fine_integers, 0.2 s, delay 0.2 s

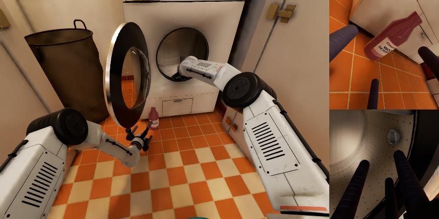R 1016 -254 355, 84 -1 -54, -28 -87 -42, 51. L 780 2 101, 90 -38 -19, -4 -53 85, 116. Camera 139 -14 797, 75 -12 -65, -16 -99 0
101650,-25412,35505,-24792,6750,-13513,5067,77963,225,10062,18389,6101,11958,11600

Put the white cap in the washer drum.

96602,-25318,39375,-24818,6751,-13452,5067,77944,235,10116,18392,6076,11982,11600
